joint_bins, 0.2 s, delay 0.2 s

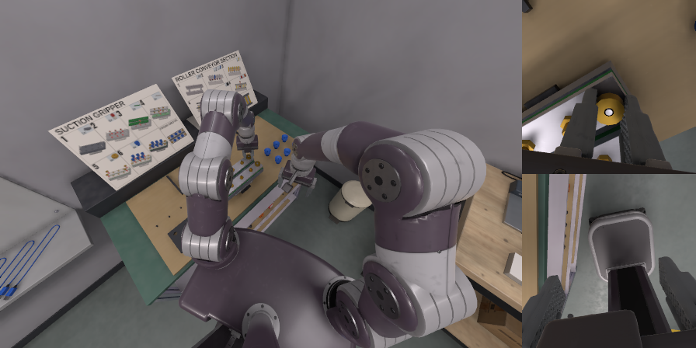R joints -38 15 17 105 0 43 38, 348 36 1062, 0 0 -100, 0 -100 0, 94. L joints 14 35 25 80 0 40 -168, 494 297 961, -1 0 -100, 44 -90 0, 25. Torso joints 769. Base. Camera 8 28 1632, 51 21 -83, 38 -92 0

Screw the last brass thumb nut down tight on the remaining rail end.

128 128 128 128 128 128 128 255 128 128 128 128 128 128 128 97 128 128 128 128
